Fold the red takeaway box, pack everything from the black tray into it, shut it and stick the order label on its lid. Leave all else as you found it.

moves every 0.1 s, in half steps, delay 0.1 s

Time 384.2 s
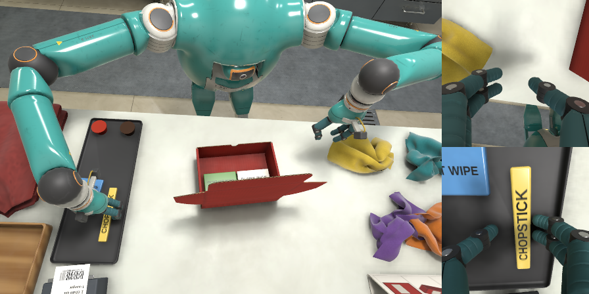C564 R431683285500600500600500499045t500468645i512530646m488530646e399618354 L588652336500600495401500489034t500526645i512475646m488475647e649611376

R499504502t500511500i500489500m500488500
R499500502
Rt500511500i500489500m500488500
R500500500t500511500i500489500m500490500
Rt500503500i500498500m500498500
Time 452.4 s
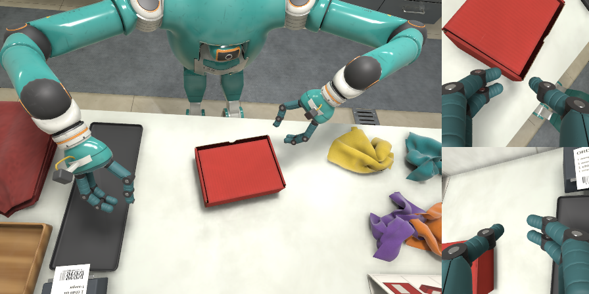C564 R453638278542566438413549494030t500476646i512523647m488523646e388621375 L558650340457588482426477563033t500526646i512475647m488477647e640613398

R471510436496570434500 L549504547526436472500t500498500i500502500m500501500
R472510437496568434500e506542490 L548504546525438471500t500495499i500503499m500503499
R474510438496564436500e516558482 L544504540523444473500t500501500i500499500m500498500
R475510442497562442500 L538504535521450476500t500501500
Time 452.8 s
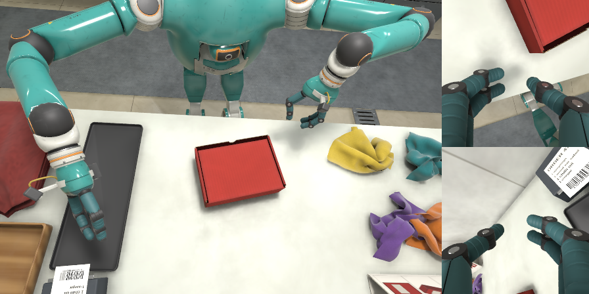C564 R445639263531546417454584529030t500476646i512523647m488523646e389630373 L570651350485598485402488517027t500522645i512478646m488479646e639608399

R480506452498550453500 L529502527516462482500i500499501
R487506466497536466500 L522504521513472488500
R493502484497520482500 L511502512506484492500
R498500496500508494500
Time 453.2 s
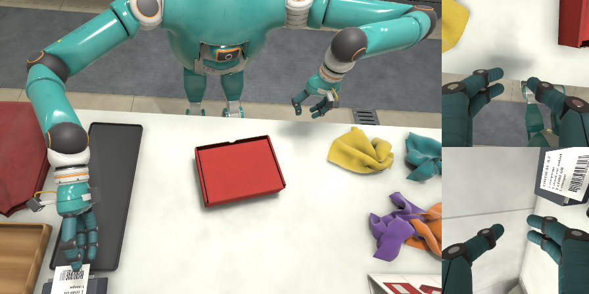C564 R441641254515538409493593537030t500476646i512523647m488523646e394638368 L576652356500600494401499490030t500524645i512477647m488477646e638607398

hold
hold
B499500499
B492499491
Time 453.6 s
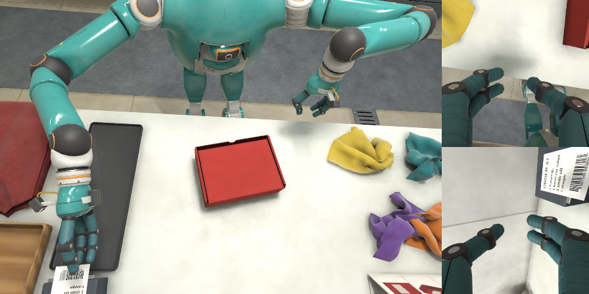C564 R441640253513538408494593537030t500476646i512523647m488523646e394638368 L576652356501600494401500489030t500524645i512477647m488477646e638607397

B479498478
R498496506498500499500 L498496506500500500500 B470497469
B472497472
B486498485
